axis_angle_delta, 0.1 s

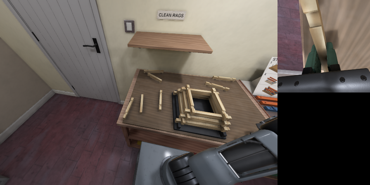R 312 -438 882, 0 0 -100, 94 34 0, 15. Base. Camera 17 182 1398, 66 13 -74, 20 -98 0

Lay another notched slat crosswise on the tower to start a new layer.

position: 0.5 0.8 5.3; rotation: 0.24 0.05 -0.97 2.1; gripper: 0.1
base: 0.0 0.0 0.0
